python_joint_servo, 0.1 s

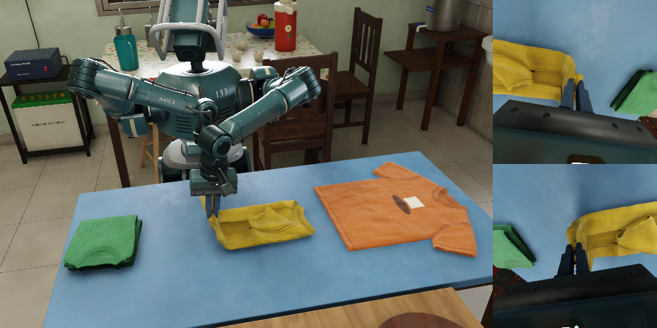R joints 129 13 -110 118 108 -73 94, 356 -25 917, 24 -11 -96, 0 99 -12, 6. L joints 116 7 -113 75 -54 76 59, 480 -24 916, -6 -9 -99, 0 -100 9, 6. Torso joints 266. Base. Camera 1347 -76 1578, -84 14 -52, 19 98 -4
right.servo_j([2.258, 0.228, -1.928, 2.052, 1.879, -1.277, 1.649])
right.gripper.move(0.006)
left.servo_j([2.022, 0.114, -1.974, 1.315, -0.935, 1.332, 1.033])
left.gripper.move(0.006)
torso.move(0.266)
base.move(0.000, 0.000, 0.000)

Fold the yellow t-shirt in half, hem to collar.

right.servo_j([2.267, 0.177, -1.903, 2.000, 1.908, -1.313, 1.642])
right.gripper.move(0.004)
left.servo_j([2.035, 0.167, -1.962, 1.346, -0.927, 1.336, 1.016])
left.gripper.move(0.004)
